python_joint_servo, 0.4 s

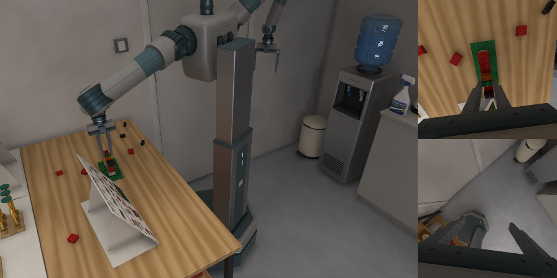R joints 35 145 -119 141 66 -18 73, -43 -537 326, 0 0 -100, -95 -31 0, 128. L joints 14 77 -50 117 -118 76 11, 329 500 125, -15 9 -98, -48 -87 0, 31. Torso joints 931. Base. Camera -821 1315 1030, 46 -71 -53, -84 -55 0
right.servo_j([0.617, 2.526, -2.073, 2.469, 1.153, -0.308, 1.272])
right.gripper.move(0.128)
left.servo_j([0.241, 1.338, -0.869, 2.035, -2.059, 1.325, 0.191])
left.gripper.move(0.031)
torso.move(0.931)
base.move(0.000, 0.000, 0.000)

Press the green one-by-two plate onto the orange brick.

left.servo_j([0.242, 1.337, -0.868, 2.033, -2.057, 1.325, 0.189])
left.gripper.move(0.043)
